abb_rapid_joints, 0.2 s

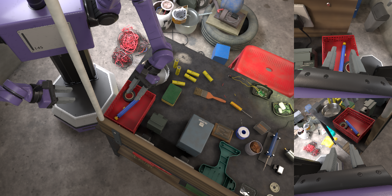R joints 117 46 71 125 121 43 -46, 373 32 191, -7 75 -66, 100 9 0, 36. L joints 169 11 -31 131 -139 64 -154, 414 284 155, 37 -64 -67, -86 -50 0, 36. Torso joints 639. Camera 812 195 1086, -36 14 -92, 26 97 4
T_ROB_R: MoveAbsJ [117.0,46.0,71.1,125.1,120.9,42.6,-46.4], vmax, fine, tool0;
T_ROB_R: g_MoveTo 36.0;
T_ROB_L: MoveAbsJ [168.9,11.0,-31.1,130.7,-138.7,64.3,-154.3], vmax, fine, tool0;
T_ROB_L: g_MoveTo 36.5;
Set_torso [638.7];

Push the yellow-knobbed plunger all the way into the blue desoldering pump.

T_ROB_R: MoveAbsJ [117.0,46.0,71.1,125.1,120.9,42.5,-46.3], vmax, fine, tool0;
T_ROB_L: MoveAbsJ [169.1,10.9,-31.6,130.6,-139.6,65.0,-154.2], vmax, fine, tool0;
T_ROB_L: g_MoveTo 37.0;
